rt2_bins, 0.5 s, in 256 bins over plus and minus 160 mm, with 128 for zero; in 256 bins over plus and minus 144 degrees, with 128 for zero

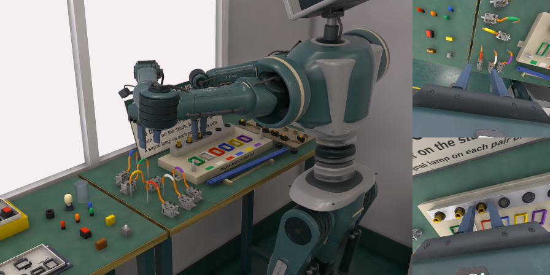R 529 3 72, 1 0 -100, 0 -100 0, 30. L 370 361 213, 0 1 -100, 1 -100 -1, 42. Base. Camera -692 1211 849, 64 -65 -42, -71 -70 0

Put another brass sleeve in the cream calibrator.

0 127 118 151 128 128 128 184 128 128 128 128 128 128 158 128 128 128
